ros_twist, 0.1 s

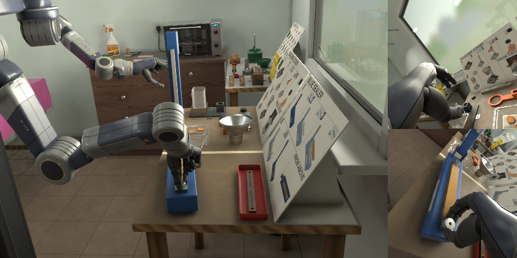R 493 -190 83, 0 0 -100, 24 97 0, 19, tips 15 29 124, 24 63 125, 6 63 125, -10 40 64, -21 39 57. L 460 377 220, 68 17 -71, -69 -17 -70, 47, tips 15 -16 124, 23 -77 126, 6 -78 126, -10 -40 66, -22 -39 59. Base. Camera 511 -1008 554, 3 93 -37, 100 -6 -7

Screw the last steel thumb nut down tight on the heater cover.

right_twist: {linear: {x: 0.000, y: 0.000, z: 0.005}, angular: {x: 0.00, y: 0.01, z: -2.04}}
right_gripper: {position: 0.004}
right_thumb: {thumb_x: 0.000, thumb_y: 0.000, thumb_z: 0.000}
right_index: {index_x: 0.000, index_y: 0.000, index_z: 0.000}
right_middle: {middle_x: 0.000, middle_y: 0.000, middle_z: 0.000}
right_ring: {ring_x: 0.000, ring_y: 0.000, ring_z: 0.000}
right_little: {little_x: 0.000, little_y: 0.005, little_z: -0.011}
left_twist: {linear: {x: -0.005, y: 0.001, z: 0.002}, angular: {x: 0.00, y: 0.00, z: 0.00}}
left_gripper: {position: 0.046}
left_thumb: {thumb_x: 0.000, thumb_y: 0.000, thumb_z: 0.000}
left_index: {index_x: 0.000, index_y: 0.000, index_z: 0.000}
left_middle: {middle_x: 0.000, middle_y: 0.000, middle_z: 0.000}
left_ring: {ring_x: 0.000, ring_y: 0.000, ring_z: 0.000}
left_little: {little_x: 0.000, little_y: 0.000, little_z: 0.000}
cmd_vel: {linear: {x: 0.000, y: 0.000}, angular: {z: 0.00}}
